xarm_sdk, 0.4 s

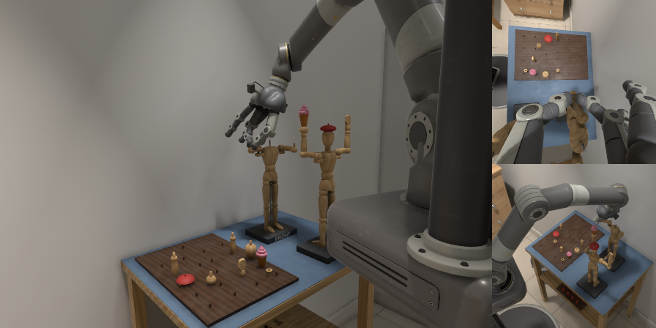R 660 75 331, 5 44 -90, 96 22 15, 1, tips 0 -14 176, 30 96 176, 0 11 178, -30 97 176. Camera -278 472 454, 91 -36 -19, -37 -93 -3
arm.set_servo_cartesian([659.6, 75.3, 331.5, 170.2, -24.2, 106.8])
arm.set_gripper_position(8)
arm.move_thumb(0.0, -13.7, 175.6)
arm.move_index(30.3, 95.7, 176.2)
arm.move_middle(0.0, 11.1, 177.8)
arm.move_ring(-30.3, 96.9, 175.8)

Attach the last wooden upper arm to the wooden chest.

arm.set_servo_cartesian([660.3, 74.9, 333.7, 171.8, -27.4, 106.2])
arm.set_gripper_position(0)
arm.move_thumb(0.0, -9.6, 174.5)
arm.move_index(30.3, 96.8, 175.3)
arm.move_middle(0.0, 5.3, 176.0)
arm.move_ring(-30.3, 97.0, 174.8)
